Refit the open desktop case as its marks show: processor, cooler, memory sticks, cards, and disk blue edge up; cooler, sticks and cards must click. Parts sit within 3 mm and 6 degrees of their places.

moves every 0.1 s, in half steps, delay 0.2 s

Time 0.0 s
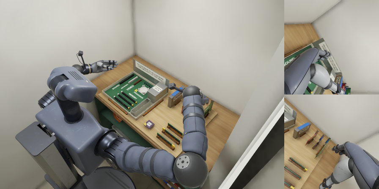C546 R563693416500600500561500579096t515488623i521606624m504606625r487607622l472604602e536642317 L454700512599500486487465407096t515512623i521394624m504394625r487393622l472396602e370758462

hold
R500494500 L500494500
R500480500e500482500 L500480500e501482501
R500464500e500464500 L500464500e500464500
R500454500e500454500 L499454499e500454500
R499456499e500456500 L499456499e499456501
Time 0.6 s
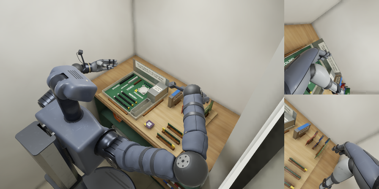C546 R563689416500600500561500579096t515488623i521606624m504606625r487607622l472604602e536638317 L454695512599499486487465407096t515512623i521394624m504394625r487393622l472396602e370754463

R500462500e500460500 L500462500e498460496
R500478500e501474499 L500480500e498476493
L500494500
hold
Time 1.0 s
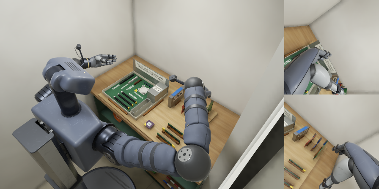C546 R563681416500600500561500579096t515488623i521606624m504606625r487607622l472604602e536630317 L454688512599500486487465407096t515512623i521394624m504394625r487393622l472396602e370746462

hold
hold
hold
Lm500502500
R500500500 L500500500i498500500m500519499r500511501l500502501
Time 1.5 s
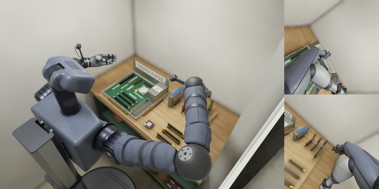C546 R563681416500600500561500579096t515488623i521606624m504606625r487607622l472604602e536630317 L454688512599500486487465407096t515512623i521394624m504394625r487393622l472396602e370746462

Li496500500m500544485r500542494l502524507
Li495500500m502556462r502564467l506554496
Lm502542456r503552448l507562468
Li498500500m502519468r502524454l504539454
Lr501504475l502512462
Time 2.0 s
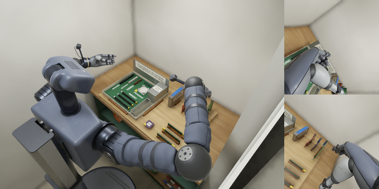C546 R563681416500600500561500579096t515488623i521606624m504606625r487607622l472604602e536630317 L454688512599500486487465407076t515512623i517395624m505447601r488448604l476436606e370746462

Lm500502493
Lt500499500i499501500m500500495r500500496l501500495
L504508501506504505500t500491501i499509501l500500498
L513524504512510514500t500488501i500511501
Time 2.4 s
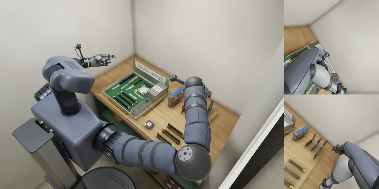C546 R563681416500600500561500579096t515488623i521606624m504606625r487607622l472604602e536630317 L454688512599500486487465407071t515512623i516395624m506457577r490460568l479461561e370746462

L520538505519516521500t500485501i500514501l500500499
L526548505525522526500t500481502i501518502m500500498r500500499l501500498
L531552499532530530500t500496500i500504500m501500500r500500501l501500500
L535556492536536531500t500487500i500512500m500500499r500500499l500500499
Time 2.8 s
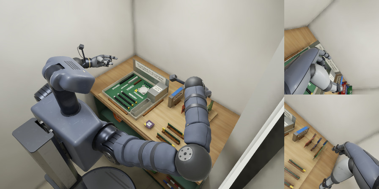C546 R563681416500600500561500579096t515488623i521606624m504606625r487607622l472604602e536630317 L457694512597513478482473405051t515498624i515409625m506456574r490460566l478461560e366743465

L539558485541540530500t502471495i502527495m500500498r500499498l500500498
L543558480545544528500t500503499i500496499m500500501r500500501l500500501
L545556476550550528500r500500501l500500501
L544554470553552525500t499520501m500500502
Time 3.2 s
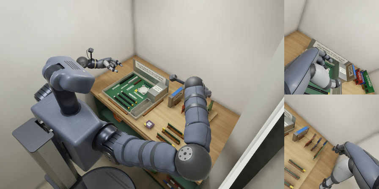C546 R563681416500600500561500579096t515488623i521606624m504606625r487607622l472604602e536630317 L464708509582542461460493409017t516476624i516431625m506456572r490459564l479461558e364738471

L541550468554554524500
L540546466556554522500i500499500
L539542468556554520500
L537538469556552517500
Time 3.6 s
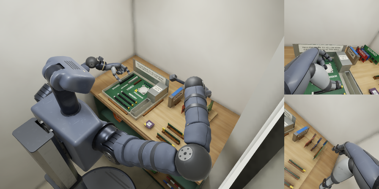C546 R563681416500600500561500579096t515488623i521606624m504606625r487607622l472604602e536630317 L473720503554572456427514433045t515494624i515412625m506456574r490460566l478461560e368732479

L535534472556548517500
L530532474556546517500
L528528477554542515500
L525524479551536513500
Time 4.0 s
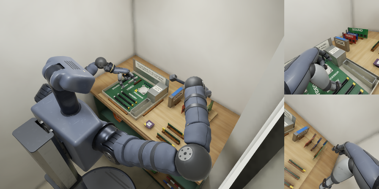C546 R563681416500600500561500579096t515488623i521606624m504606625r487607622l472604602e536630317 L479729497529592475406522473045t515495624i515412625m506456574r490460566l478461560e376728485

L519520482548530513500
L517516485546526513500
L515512487544522511500
L512510487541520509500
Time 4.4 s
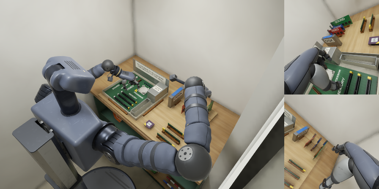C546 R563681416500600500561500579096t515488623i521606624m504606625r487607622l472604602e536630317 L484735494516599506401516506045t515495624i515412625m506456574r490460566l478461560e383726488

L510506487537516507500
L507504487533512506500
L505502489527510503500
L504502490523508502500
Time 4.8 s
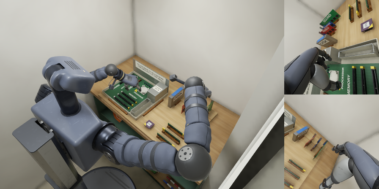C546 R563681416500600500561500579096t515488623i521606624m504606625r487607622l472604602e536630317 L486736493512594533403505523045t515495624i515412625m506456574r490460566l478461560e386724490

L503500491516504501500
hold
L500500500
hold
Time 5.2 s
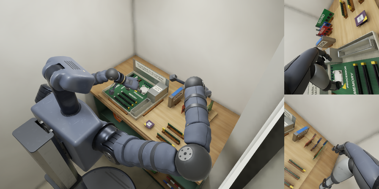C546 R563681416500600500561500579096t515488623i521606624m504606625r487607622l472604602e536630317 L487737491512588545404499527045t515495624i515412625m506456574r490460566l478461560e387724490

hold
B500500504
B500500514
B500500528
R497500503 L497500503 B500500542
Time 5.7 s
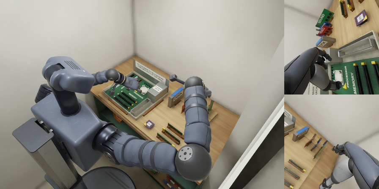C546 R563681417500600500560500580096t515488623i521606624m504606625r487607622l472604602e537630318 L486737492512588545404500527045t515495624i515412625m506456574r490460566l478461560e385724489

B500500553
B500500562
R497498503 L497500500 B500500569
B500500574
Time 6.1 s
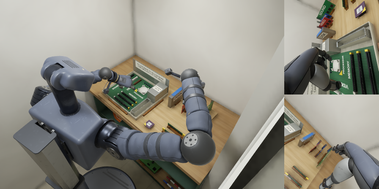C546 R556681435500600500549500587096t515488623i521606624m504606625r487607622l472604602e544630336 L470737499506588546401500514045t515495624i515412625m506456574r490460566l478461560e368724482

R498500501 B500500576
B500500575
R500500500 B500500571
B500500564
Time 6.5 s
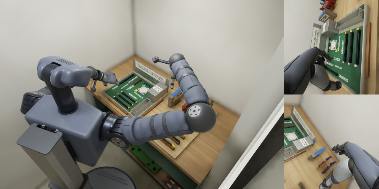C546 R539681463500600500529500596096t515488623i521606624m504606625r487607622l472604602e549629364 L441737506496588546400500491045t515495624i515412625m506456574r490460566l478461560e346724467

B500500555
B500500545
B500500533
R503500497 L502500499 B500500519
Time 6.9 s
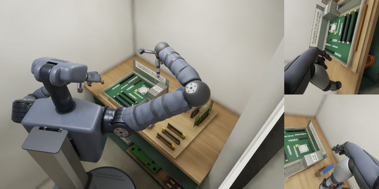C546 R521681483500600500511500599096t515488623i521606624m504606625r487607622l472604602e549629385 L417737507487588545404500473045t515495624i515412625m506456574r490460566l478461560e331724453

L504498499
R503500497 L506498499
hold
hold
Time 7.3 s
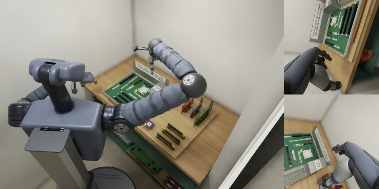C546 R515681487500600500506500600096t515488623i521606624m504606625r487607622l472604602e549630389 L410737507485588544405500469045t515495624i515412625m506456574r490460566l478461560e329724450

hold
hold
R500502500
R502506498500498502500
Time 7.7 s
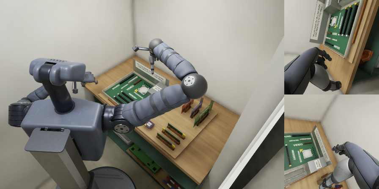C546 R516681487500600500506500600096t515488623i521606624m504606625r487607622l472604602e549630389 L411737507485588544405500469045t515495624i515412625m506456574r490460566l478461560e329724450

R503514497501496504500e514522499
R503522495499494504500e523536501
R503530495499492506500e529550502
R503538493500490508500e533562499
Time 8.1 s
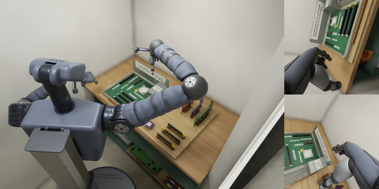C546 R516683486498600500504500600096t515488623i521606624m504606625r487607622l472604602e552634389 L411736507485588544405500469045t515495624i515412625m506456574r490460566l478461560e329724450

R500544492502488510500e534576498
R498548490503488512500e534588496
R494552491503486512500e532598497
R490556492505486513500e526606498
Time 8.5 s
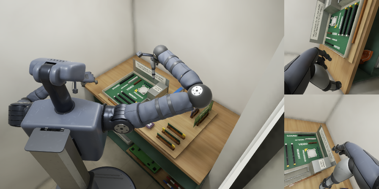C546 R516692485492600500496499600096t515488623i521606624m504606625r487607622l472604602e559650388 L411737507485588544405500469045t515495624i515412625m506456574r490460566l478461560e329724450

R484558491505486513500e520612497
R477556491507486513500
R475554491507486515500
R472548492509488514500
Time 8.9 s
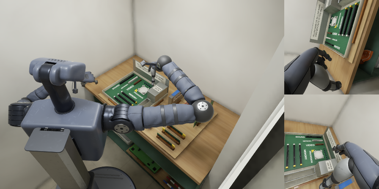C546 R513704483482598502486495599096t515488623i521606624m504606625r487607622l472604602e563674388 L411737507485588544405500469045t515495624i515412625m506456574r490460566l478461560e329724450

R470546493509490512500e485612497
R468540493509490512500e479606497
R468534495509492512500e474596496
R472530494509494510500e472582494
